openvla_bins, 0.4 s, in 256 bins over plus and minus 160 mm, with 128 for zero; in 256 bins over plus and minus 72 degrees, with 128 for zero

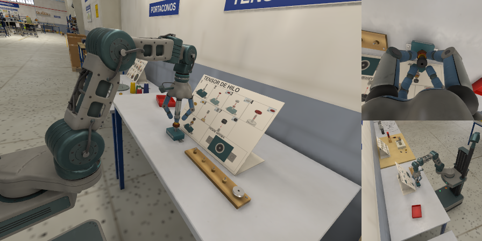R -15 -20 741, -11 89 44, 5 -44 90, 38, tips 0 -29 157, 29 0 157, 0 29 157, -29 0 157. Base. Camera 415, 12 -89 -44

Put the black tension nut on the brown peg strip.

128 128 128 118 202 164 61 128 128 128 128 128 128 128 128 128 128 128 128 128 128 128
